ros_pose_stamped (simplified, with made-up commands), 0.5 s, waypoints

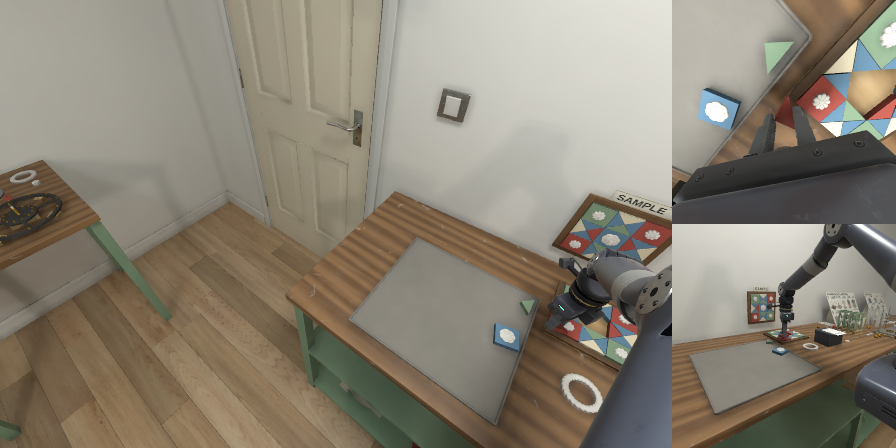R 646 19 65, 1 1 -100, 86 -51 1, 27. Base. Camera 4 207 771, 55 46 -70, 65 -76 0
pose: {position: {x: 0.6461, y: 0.0187, z: 0.0647}, orientation: {x: 0.869, y: 0.495, z: 0.006, w: 0.000}}
gripper: {position: 0.0272}
base: {forward: 0.0000, left: 0.0000, turn_left: 0.000}

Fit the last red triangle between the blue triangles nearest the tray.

pose: {position: {x: 0.7333, y: -0.0234, z: 0.0622}, orientation: {x: 0.994, y: 0.111, z: 0.013, w: 0.004}}
gripper: {position: 0.0223}
